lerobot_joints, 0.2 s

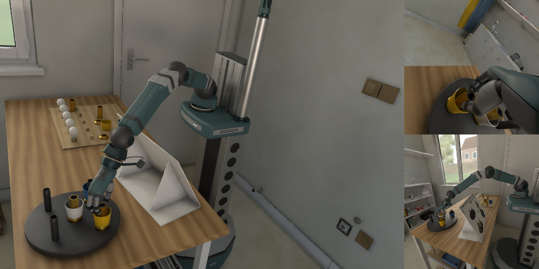R joints -34 61 61 21 0, 675 429 106, 1 0 -100, 83 56 1, 19, tips 13 26 124, 20 61 125, 5 59 124. Torso joints 614. Base. Camera 868 1206 796, -51 -74 -44, -85 50 14
{"j1.pos": -33.7, "j2.pos": 61.3, "j3.pos": 60.6, "j4.pos": 20.6, "j5.pos": -0.3, "grip.pos": 20, "thumb_x.pos": 12.9, "thumb_y.pos": 26.0, "thumb_z.pos": 124.3, "index_x.pos": 20.0, "index_y.pos": 61.3, "index_z.pos": 124.7, "middle_x.pos": 5.4, "middle_y.pos": 59.4, "middle_z.pos": 124.0, "t1.pos": 614.0, "forward.pos": 0.0, "left.pos": 0.0, "turn_left.pos": 0.0}

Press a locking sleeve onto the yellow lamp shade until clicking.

{"j1.pos": -33.8, "j2.pos": 62.1, "j3.pos": 60.1, "j4.pos": 20.9, "j5.pos": -0.2, "grip.pos": 5, "thumb_x.pos": 17.9, "thumb_y.pos": 60.0, "thumb_z.pos": 111.3, "index_x.pos": 20.0, "index_y.pos": 42.3, "index_z.pos": 116.7, "middle_x.pos": 4.4, "middle_y.pos": 50.4, "middle_z.pos": 120.0, "t1.pos": 613.3, "forward.pos": 0.0, "left.pos": 0.0, "turn_left.pos": 0.0}
